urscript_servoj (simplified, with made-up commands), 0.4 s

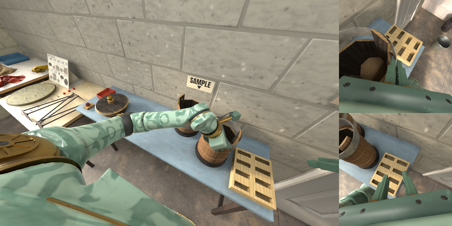R joints 118 78 -123 119 -106 55 -12, 461 -315 273, 43 33 -84, 61 -79 0, 32. L joints 52 20 -63 113 -155 83 -16, 426 -62 222, 26 -61 -75, -92 -39 -1, 3. Torso joints 399. Base. Head 28 46. Camera 118 38 637, 62 33 -72, 47 -88 0
right: servoj([2.0658, 1.3633, -2.1426, 2.0781, -1.8513, 0.9513, -0.2087])
right: rq_move(181)
left: servoj([0.9131, 0.3530, -1.0925, 1.9676, -2.7081, 1.4548, -0.2731])
left: rq_move(248)
set_torso([0.399])
set_base([0.000, 0.000, 0.0000])
set_head([0.4897, 0.7965])

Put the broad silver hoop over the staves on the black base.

left: servoj([0.8931, 0.3549, -1.1015, 1.9591, -2.7218, 1.4307, -0.2749])
left: rq_move(254)
set_base([0.000, 0.000, 0.0001])
set_head([0.4877, 0.7969])
